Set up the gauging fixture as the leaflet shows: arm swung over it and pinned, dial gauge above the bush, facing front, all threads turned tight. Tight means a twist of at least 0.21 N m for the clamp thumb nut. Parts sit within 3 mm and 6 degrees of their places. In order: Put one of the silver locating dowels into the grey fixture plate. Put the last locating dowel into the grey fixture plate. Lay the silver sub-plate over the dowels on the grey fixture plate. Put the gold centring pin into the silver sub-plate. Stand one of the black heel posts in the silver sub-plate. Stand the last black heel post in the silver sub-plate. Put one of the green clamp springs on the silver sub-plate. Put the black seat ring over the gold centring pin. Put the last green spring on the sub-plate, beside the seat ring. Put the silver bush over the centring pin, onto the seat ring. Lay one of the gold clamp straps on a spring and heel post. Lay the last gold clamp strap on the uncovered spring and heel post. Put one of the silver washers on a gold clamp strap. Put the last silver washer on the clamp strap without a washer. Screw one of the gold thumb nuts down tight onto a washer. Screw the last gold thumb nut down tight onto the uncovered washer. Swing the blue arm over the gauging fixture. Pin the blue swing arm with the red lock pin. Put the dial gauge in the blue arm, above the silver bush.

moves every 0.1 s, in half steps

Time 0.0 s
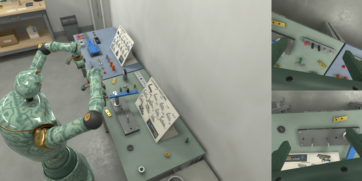C545 R437728454499600500445499584110e444684382 L391728526500600501445499583110e325689549

hold
R498500499 L498500499 B501500499
B504499497
B508497494
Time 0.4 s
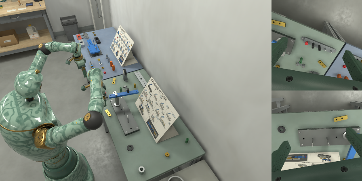C545 R437728454500600500446500584110e444684382 L392728526500600501445499584110e326689549

B512495491
B515494488
B518494486
R500498500 L500498500 B521493484
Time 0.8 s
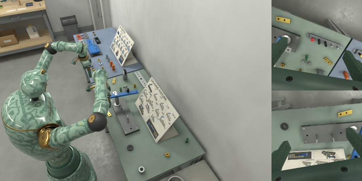C545 R446728451500600500449499586110e449684380 L404728525500600501449499586110e337689551

B523491482
B524491481
B525491481
B525490480
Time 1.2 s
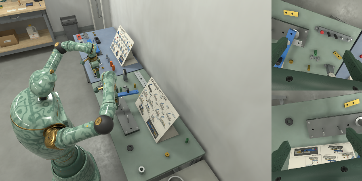C545 R459728447499600500454499589110e457684376 L421728523500600501453499589110e355689552

B525490481
B524491482
B522492483
B519493484
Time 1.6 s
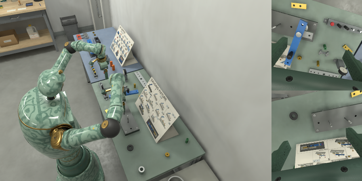C545 R470728443499600500458499591110e465684371 L435728521500600501458499591110e373689553

B516494487
B513495490
B510497493
B506498496
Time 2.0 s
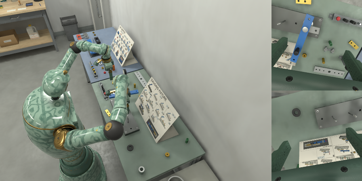C545 R477728440499600500461499592110e470684368 L445728519500600501461499592110e383689553

hold
hold
hold
hold
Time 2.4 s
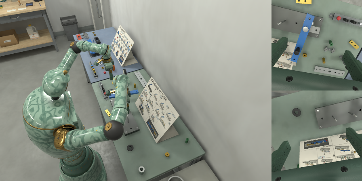C545 R477728440500600500461499592110e470684368 L445728518500600501461499592110e384689553

hold
E504505
E516524
E533549
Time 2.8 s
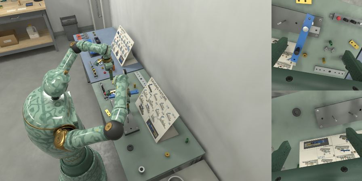C545 R477728440500600500461499592110e470684368 L445728519500600501461499592110e384689553

E543564
E539558
hold
hold
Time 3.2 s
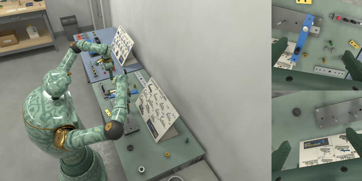C545 R477728440500600500461499592110e470684368 L445728519500600501461499592110e384689553

hold
hold
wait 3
R500504500 L500504500
R500516500e504514502 L500516500e497500497
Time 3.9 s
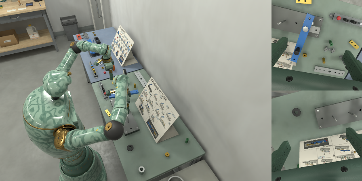C545 R477728440500600500461499592110e470684368 L445728519500600501461499592110e384689553

R502534501e506530501 L502534501e495506496
R502548501e511542500 L502548501e496520498
R502552501e513546499 L502550501e499528502
R498544499e512544499 L498544499e499528502
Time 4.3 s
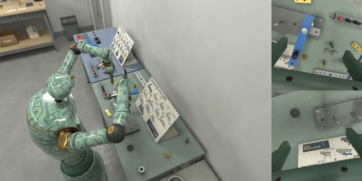C545 R477738440499600500461500592110e472693368 L445738519500600501461499592110e383693553

R496536498e510540498 L496536498e499526502
R496526498e507534499 L496526498e498522499
R496510498e503518499 L496510498e495508498
L496500498
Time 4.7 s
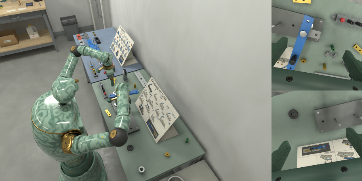C545 R477744440499600500461499592110e474700368 L445744519500600501461499592110e382697553

hold
hold
hold
R505506478500516500500 L485522528500516500460
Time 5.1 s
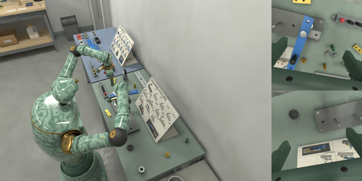C545 R477743440500600500461499592110e474699368 L445743518500600501461499592110e382697553

R509508456500530500500 L467542555500530500460
R510510448500536500500 L457552566500536500460
R510510448500536500500 L459552567500538500462
R512512448500536500500 L462552566500538500500
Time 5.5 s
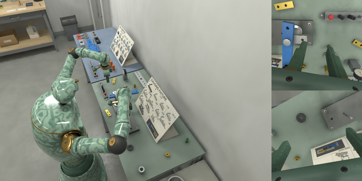C545 R479746430500600501485499599110e473702358 L437754531500600500485500599032e372709561

R513512447498536499500 L462552566500536500500
R510512448498536499500 L459552567502536501500
R510510448500536500500 L459552567502536501500
R510512448500536500500 L460550565501538498500
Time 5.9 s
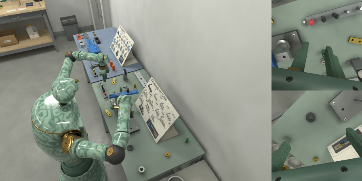C545 R482748418500600501512499599110e471706347 L428765546500600500512500599032e361721566

R512512448498536499500 L460552565501538498500
R512512448498536499500 L459552567502536501500
R510510448500536500500 L459552567502536501500
R510510448500536500500 L461552568502534501500
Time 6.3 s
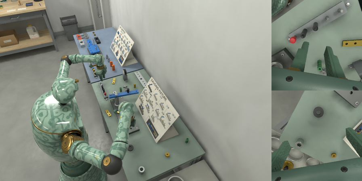C545 R484751407500600501538499593110e467710337 L420776560500600500539500592032e349731567

R510510448500536500500 L458556569502534501500
R512512448498536499500 L457560571500534500500
R513512447498536499500 L460560565501534498500
R515514437500538500500 L472552549503536499500
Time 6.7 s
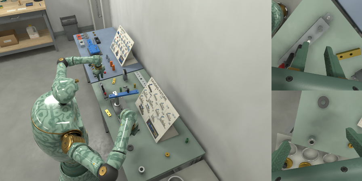C545 R487754396500600500561500579110e463715329 L411789574500600499561500579032e340736566

R517518429500536500500 L482542529503534499500
R515520432497536501500 L492524512502522501500
R513518442498536499500 L497506503500508500500
R511516457498536499500
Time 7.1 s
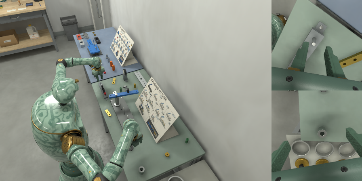C545 R490758382500600501580500559110e456722320 L409795578500600500573500568032e338737565

R507518466500536500500 L500498500
R506518476500536500500
R504516486498534499500
R501508494498522499500
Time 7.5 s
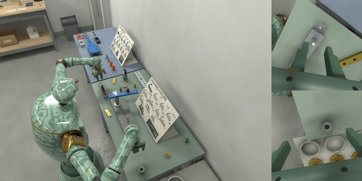C545 R492762377500600500593500536110e454725317 L409795578500600500573500568032e338737565

hold
hold
R500500500
L498502499
L498518495
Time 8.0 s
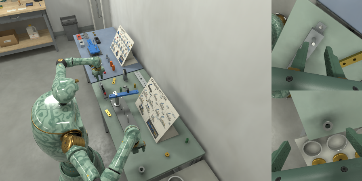C545 R492762376500600500594500533110e454726317 L409795578500600500573500568032e338737565

L496534489
L495536491
L495530496
L498526499
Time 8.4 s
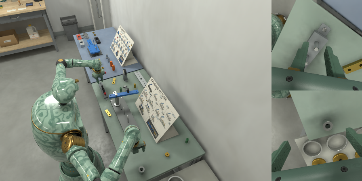C545 R492762376500600500594500533110e454726317 L408802577500600500573500568032e338738565

L498522499
L500514500
hold
hold
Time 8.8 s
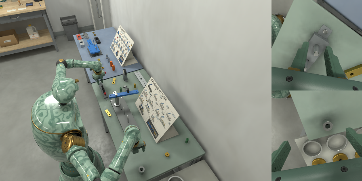C545 R492762376500600500594500533110e454726317 L408805577500600500573500568032e338738565

L498498499500500500468
hold
hold
hold
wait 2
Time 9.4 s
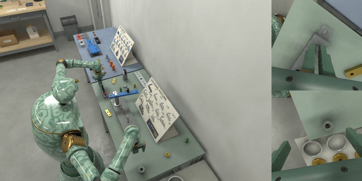C545 R492762376500600500594500533110e454726317 L408805577500600500573500568009e338738565

L500464500
L500428500
L501402498
L505394494
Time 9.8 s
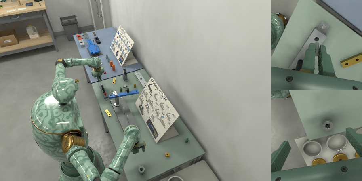C545 R492762376500600500594500533110e454726317 L408793577500600500573500568009e337737565

L519398478
L537410457
Re499500502 L554430439e557466510
L566450426
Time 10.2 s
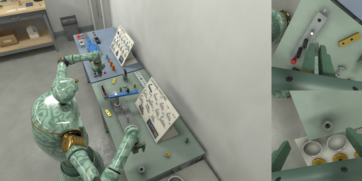C545 R492762376500600500594500533110e454726317 L415774569500600500573500568009e344733567

L570464422
L572474418
L574476419
Re498500499 L572476418e586462490
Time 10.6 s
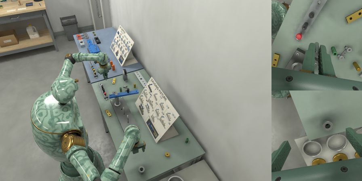C545 R492762376500600500594500533110e454726317 L429768554500600501573500568009e362725567

L572476418e582460484
L572476418
L573478416
L571480416
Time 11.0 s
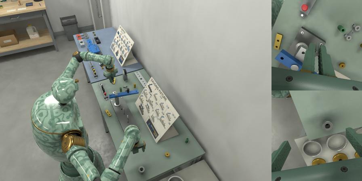C545 R492762376500600500594500533110e454726317 L446763535499600501573500568009e381717562

L566486411498502499500
L561490407
L554496404
L549504401
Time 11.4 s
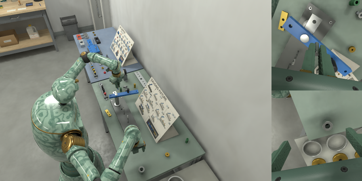C545 R492762376500600500594500533110e454726317 L460761515499600500573500568009e399712552

L543510399
L540514397
L537516394
L534518395
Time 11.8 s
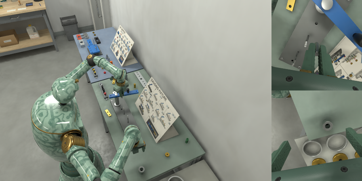C545 R492762376500600500594500533110e454726317 L468763496499600501573500568009e413711539

L534518395
L534518395
L533518397
L533520397
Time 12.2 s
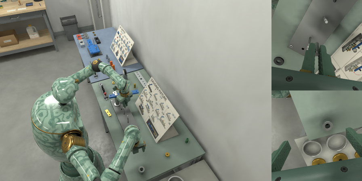C545 R492762376500600500594500533110e454726317 L475767474499600501573500568009e425712522

L533534401
L529552410
L525574430
L518590451
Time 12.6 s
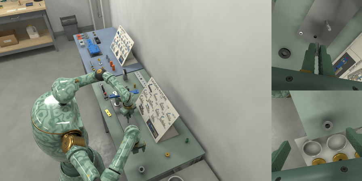C545 R492762376500600500594500533110e454726317 L482778453499600501573500568009e434719505

L510602474
L503600488
L501566498498500499500
hold
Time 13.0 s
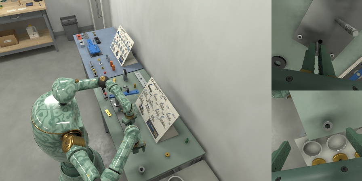C545 R492762376500600500594500533110e454726317 L484797449500600501574500568009e436731501

L499502502
hold
hold
L503502503
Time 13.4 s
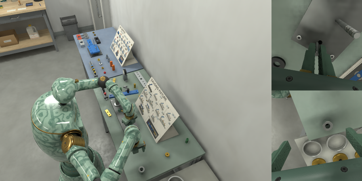C545 R492762376500600500594500533110e454726317 L484798449500600500574500568009e436732502

L505506504501500498500
L505508504
L505508504
L503508503
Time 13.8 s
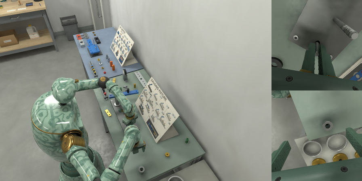C545 R492762376500600500594500533110e454726317 L485799450501600501573499568009e436733502

L501508503
L499506502
L498506499
L500508500
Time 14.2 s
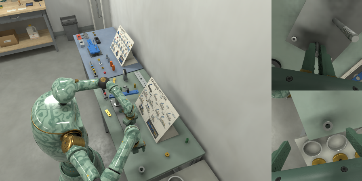C545 R492762376500600500594500533110e454726317 L485801450501600501574499568009e436734502

L500508500
L500510500
L500512500
L500512500
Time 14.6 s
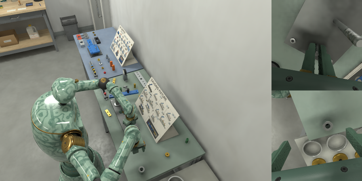C545 R492762376500600500594500533110e454726317 L485803450500600501574499568009e436735501

hold
L500502500501500498510
hold
hold
